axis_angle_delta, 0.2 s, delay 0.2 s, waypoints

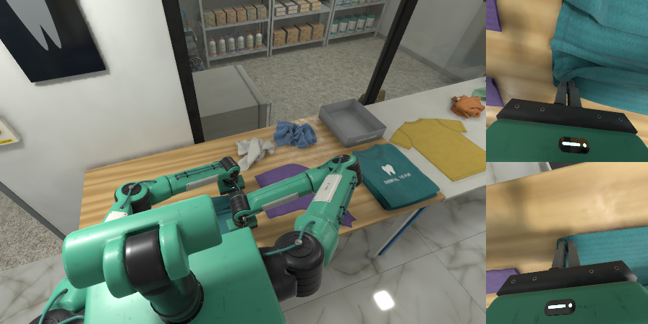R 361 -203 17, -1 0 -100, -1 100 0, 6. L 552 -218 16, -1 -1 -100, 0 100 -1, 4. Base. Camera -97 -79 990, 64 -19 -74, -31 -95 -2

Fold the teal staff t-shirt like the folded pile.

right position: 0.0 0.0 -0.1; rotation: 0.25 0.04 0.97 0.6; gripper: 0.0
left position: 0.1 0.2 -0.2; rotation: 0.32 0.12 0.94 0.7; gripper: 0.0
base: 0.0 0.0 0.0
